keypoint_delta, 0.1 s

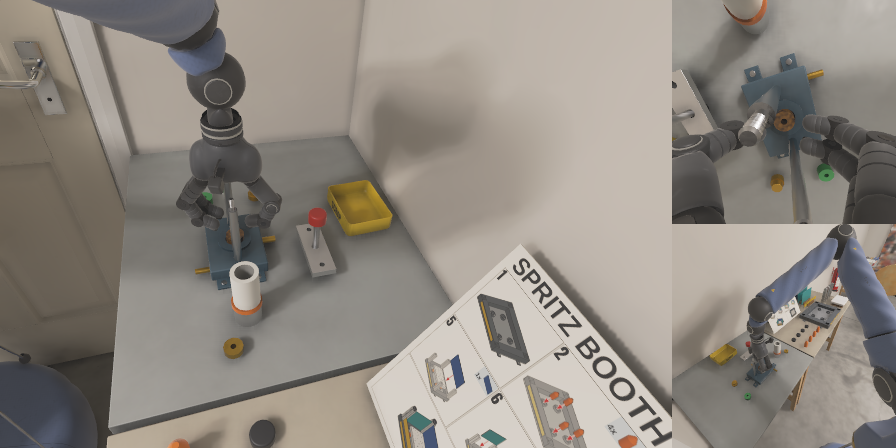R -141 510 534, 0 100 -1, -100 0 5, 41, tips 0 -33 159, 15 31 160, -15 31 160. Base. Camera 578, 6 68 73, 100 -8 0

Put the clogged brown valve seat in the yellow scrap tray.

R500517500501499500501499500t500500500i500500500m500500500 B500500500
